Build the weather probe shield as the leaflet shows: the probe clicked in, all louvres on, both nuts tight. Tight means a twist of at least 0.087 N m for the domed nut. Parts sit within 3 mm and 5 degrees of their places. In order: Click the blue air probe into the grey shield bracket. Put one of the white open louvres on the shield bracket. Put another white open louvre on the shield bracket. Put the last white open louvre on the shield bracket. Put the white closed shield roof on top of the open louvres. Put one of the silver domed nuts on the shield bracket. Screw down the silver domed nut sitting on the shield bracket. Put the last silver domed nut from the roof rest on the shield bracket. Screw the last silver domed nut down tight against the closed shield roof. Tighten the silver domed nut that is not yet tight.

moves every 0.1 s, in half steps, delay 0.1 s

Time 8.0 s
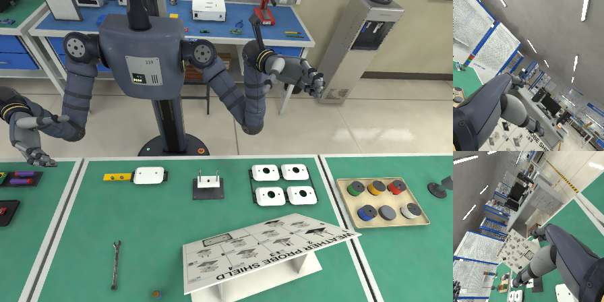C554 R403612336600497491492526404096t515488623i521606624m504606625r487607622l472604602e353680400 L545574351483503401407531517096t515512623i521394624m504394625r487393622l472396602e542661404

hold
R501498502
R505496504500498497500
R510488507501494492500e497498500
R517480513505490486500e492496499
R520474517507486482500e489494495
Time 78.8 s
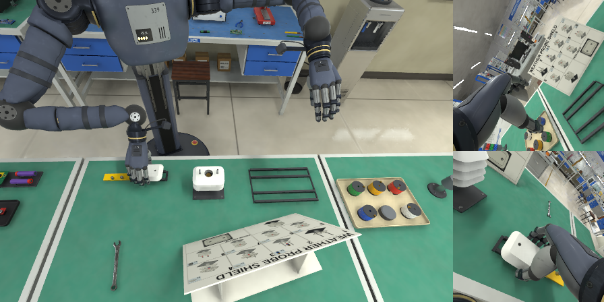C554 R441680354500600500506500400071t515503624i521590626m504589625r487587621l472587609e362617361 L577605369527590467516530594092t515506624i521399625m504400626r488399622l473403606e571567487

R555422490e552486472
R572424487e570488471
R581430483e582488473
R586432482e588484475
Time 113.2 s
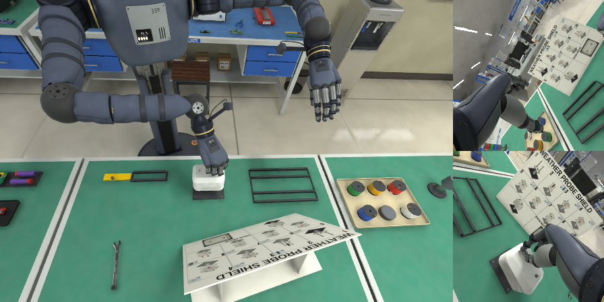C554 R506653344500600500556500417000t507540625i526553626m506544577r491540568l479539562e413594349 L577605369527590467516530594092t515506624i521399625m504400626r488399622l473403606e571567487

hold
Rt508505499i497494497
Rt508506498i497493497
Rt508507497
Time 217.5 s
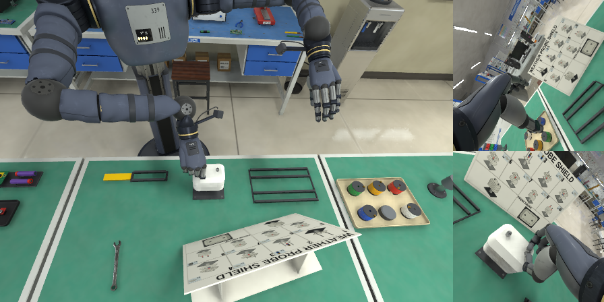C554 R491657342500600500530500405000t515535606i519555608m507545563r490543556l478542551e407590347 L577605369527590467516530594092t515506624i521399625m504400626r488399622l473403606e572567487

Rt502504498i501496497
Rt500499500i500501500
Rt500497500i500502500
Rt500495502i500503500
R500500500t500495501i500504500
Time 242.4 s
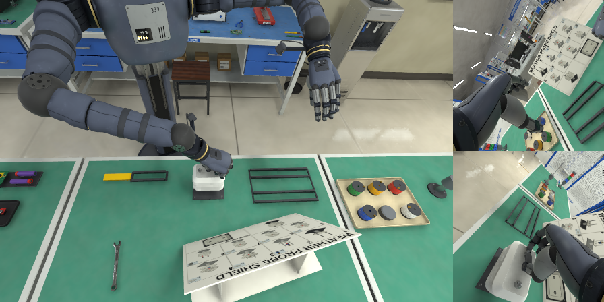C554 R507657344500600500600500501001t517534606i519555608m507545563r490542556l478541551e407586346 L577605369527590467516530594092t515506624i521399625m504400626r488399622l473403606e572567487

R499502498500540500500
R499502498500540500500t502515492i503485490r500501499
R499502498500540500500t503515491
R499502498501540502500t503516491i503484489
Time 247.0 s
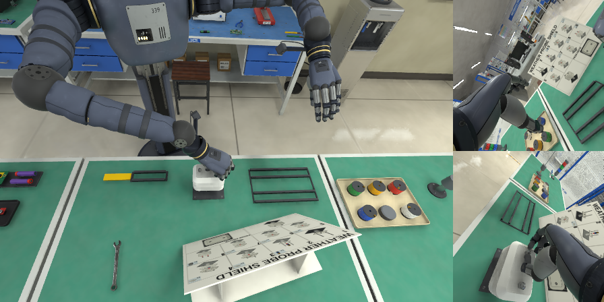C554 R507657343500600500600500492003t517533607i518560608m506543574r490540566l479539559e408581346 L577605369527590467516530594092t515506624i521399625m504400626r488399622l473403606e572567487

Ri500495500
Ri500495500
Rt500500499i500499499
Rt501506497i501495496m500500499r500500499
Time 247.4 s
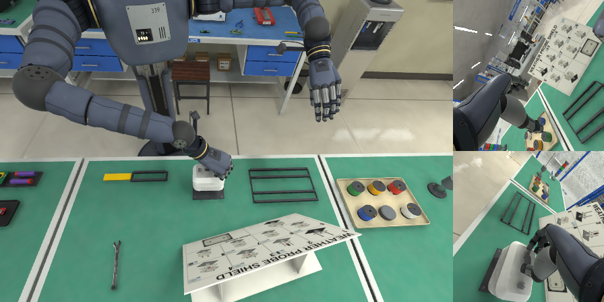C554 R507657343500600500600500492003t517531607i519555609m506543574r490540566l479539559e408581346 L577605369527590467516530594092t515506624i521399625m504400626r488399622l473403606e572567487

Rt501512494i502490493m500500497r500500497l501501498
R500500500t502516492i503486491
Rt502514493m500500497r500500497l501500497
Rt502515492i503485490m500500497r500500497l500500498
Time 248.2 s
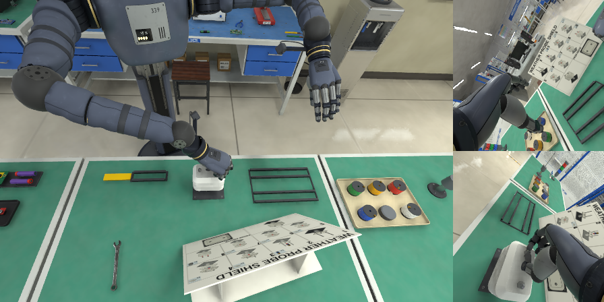C554 R507657343500600500600500492000t518535606i519555608m506544568r490540560l479539555e408581346 L577605369527590467516530594092t515506624i521399625m504400626r488399622l473403606e572567487

R500500500500514500500m500500497r500501498l500501498e507486500
R500500500500530500500
R500500500500538500500
R500500500500540500500i503484490m500501499r500501498l500501499
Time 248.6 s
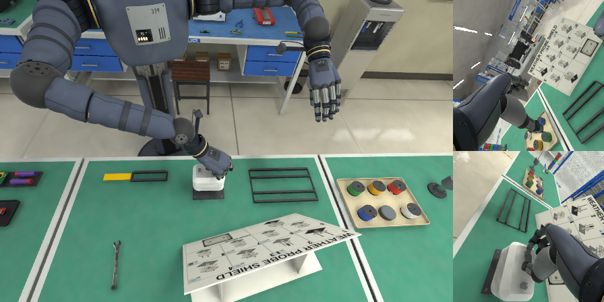C554 R507657343500600500598500478000t517535606i519555608m506544564r490541558l479541552e409579346 L577605369527590467516530594092t515506624i521399625m504400626r488399622l473403606e572568487

R500500500500540500500
R499502498500540500500
R500502500501540502500i504484489m500501499r499501499l500500499
R500502500501540502500
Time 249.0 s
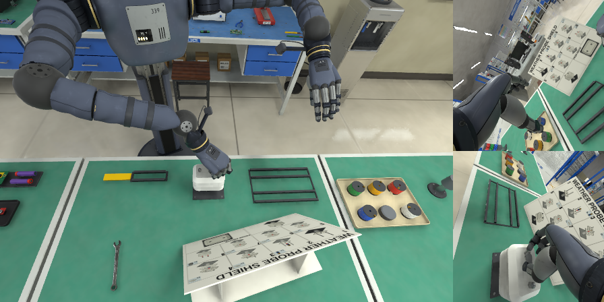C554 R507657343501600500587499451000t516535606i519555608m506545563r490542556l478542551e409580346 L577605369527590467516530594092t515506624i521399625m504400626r488399622l473403606e572567487

R500502500500540500500e519506506
R500502500498540501500
R501502502500540503500
R501502502501538502500
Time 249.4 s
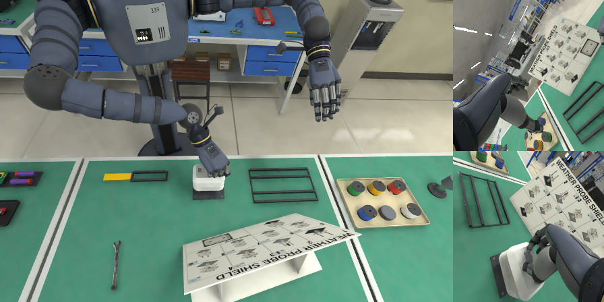C554 R506657343500600500572500431001t515534606i519555608m506545562r490543556l478542551e413582347 L577604369527590467516530594092t515506624i521399625m504400626r488399622l473403606e572567487

R502502503500526500500
hold
hold
R500500500500500500500
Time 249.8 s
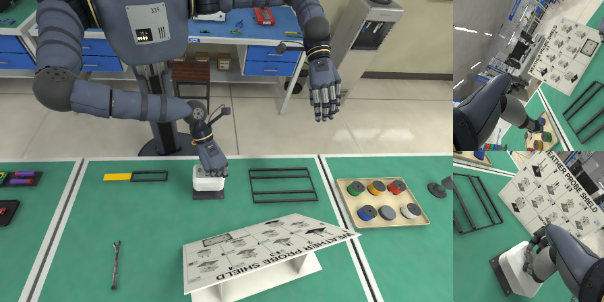C554 R506657343500600500558499418000t514535606i519554608m506545562r490543556l478542551e416583348 L577605369527590467516530594092t515506624i521399625m504400626r488399622l473403606e572567487

hold
hold
Rt505516491i503486490
R500500500500500500500
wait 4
Rt503508496i501492495
Rt499500500i500499500
Rt500498500i500502500
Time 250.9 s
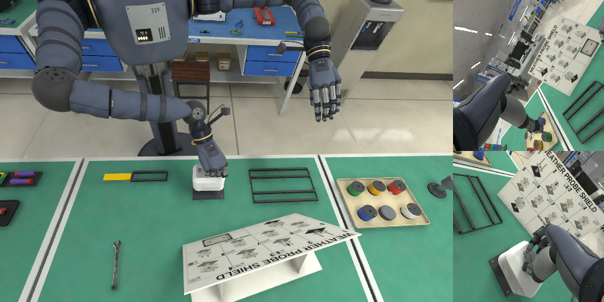C554 R506657343501600499558499418000t516534607i519554608m506545562r490543556l478542551e415583348 L577605369527590467516530594092t515506624i521399625m504400626r488399622l473403606e572567487

Rt500497500i500503500
Rt501496500i500504500
Rt501495501i499507500m500499503r500499502l500499501
Rt501498500i499505500m500499506r500498506l501497503
Rt501502500r500499505l501498505
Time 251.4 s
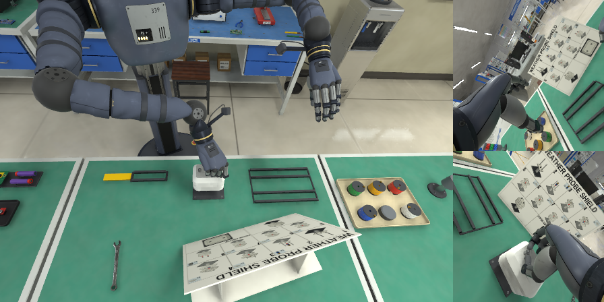C554 R506657343501600499558499418006t516530607i519558608m506545563r490542556l478541551e415583348 L577605369527590467516530594092t515506624i521399625m504400626r488399622l473403606e572567487

R501490502501500502500t501495499i499508499m500500506
R502470503t500490500i499513499m500500506r500500502
R493452500t500491500m500499505r500500502l500501503
R473440497497502500500t500495500r500500502
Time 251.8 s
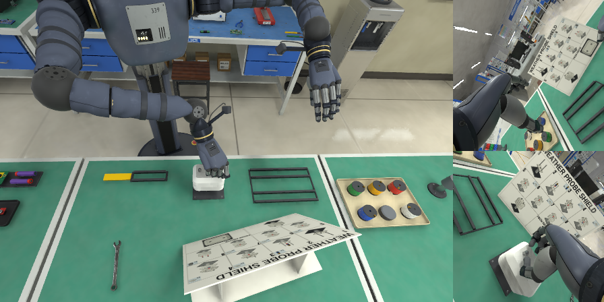C554 R506654343500600500558500418017t517524607i517569607m506544571r490541561l478539556e415582348 L577605369527590467516530594092t515506624i521399625m504400626r488399622l473403606e572567487

R444450491495506496500m500500501r500500502l500500502e445462483
R413474487491510494500r500500502
R394496483489514495500r500500502l501500501
R389506484489514495500l501500501
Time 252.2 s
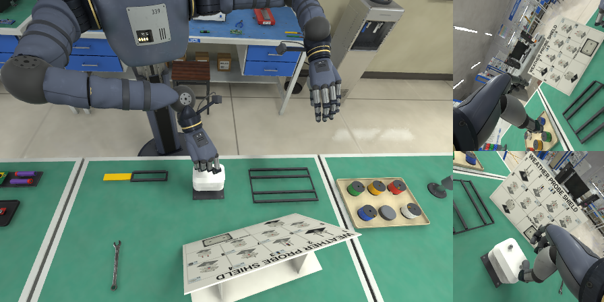C554 R495645341502600496554495416025t517519607i517575607m506544574r490541564l478539558e404576345 L577605369527590467516530594092t515506624i521399625m504400626r488399622l473403606e572568487

R389514484488514494500r500499501e406508497
R391516486488514494500e405508502
R391514486489514495500e404508508
R391516486489514495500e402514515
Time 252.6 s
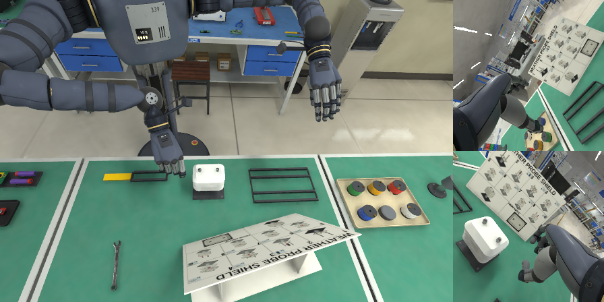C554 R472647337507599486545485412025t517519607i517575607m506544574r490540566l479539559e384577343 L577604368527590467516530594092t515506624i521399625m504400626r488399622l473403606e572567487

R391514483488514494500e402512522
R391514483488514494500e402510529
R392514485489514495500e402508535
R393514486489514495500e402506542
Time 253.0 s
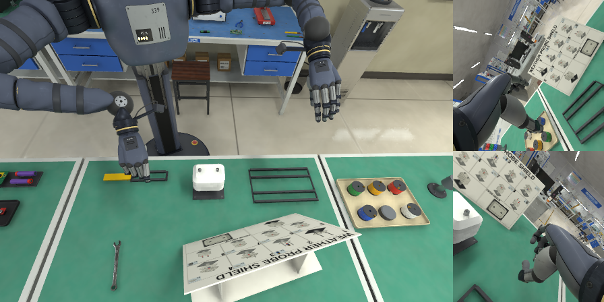C554 R449650333509597477535475409025t517519607i517575607m506544574r490540566l479539559e362579348 L577605369527590467516530594092t515506624i521399625m504400626r488399622l473403606e572567487

R401514486489512495500e411510548
R413512487491510494500e421504548
R430510489492508496500
R445508493493508498500
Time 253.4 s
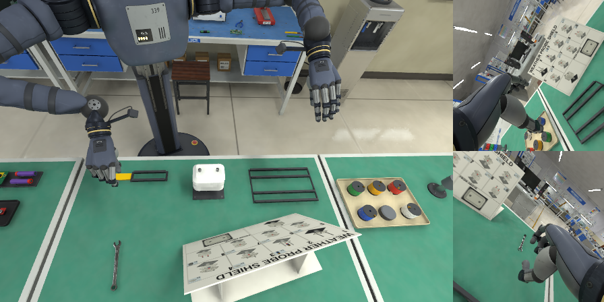C554 R430652330510595470526468409025t517519607i517575607m506544574r490540566l479539559e343581357 L577605369527590467516530594092t515506624i521399625m504400626r488399622l473403606e572567487

R466504495
R486502498
hold
hold
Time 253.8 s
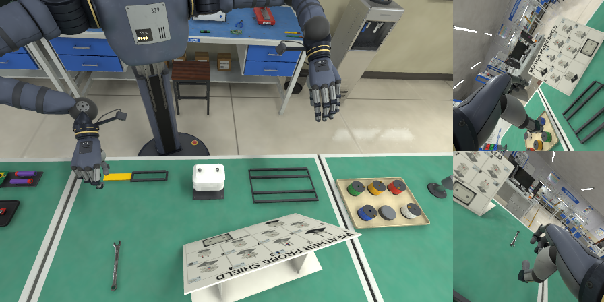C554 R420653329511593466522464409025t517519607i517575607m506544574r490540566l479539559e337581362 L577605369527590467516530594092t515506624i521399625m504400626r488399622l473403606e572567487

hold
hold
hold
hold
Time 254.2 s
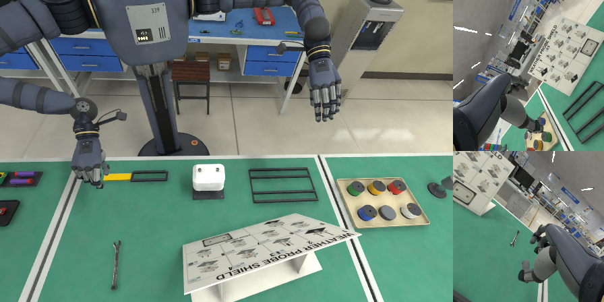C554 R420653329511593466522464409025t517519607i517575607m506544574r490540566l479539559e337581362 L577605369527590467516530594092t515506624i521399625m504400626r488399622l473403606e572567487

hold
hold
hold
hold
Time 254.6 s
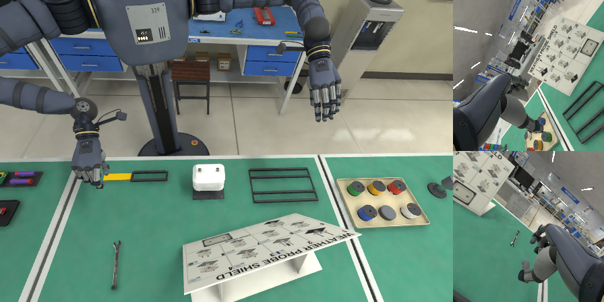C554 R420653329511593466522464409025t517519607i517575607m506544574r490540566l479539559e337581362 L577605369527590467516530594092t515506624i521399625m504400626r488399622l473403606e572567487

done
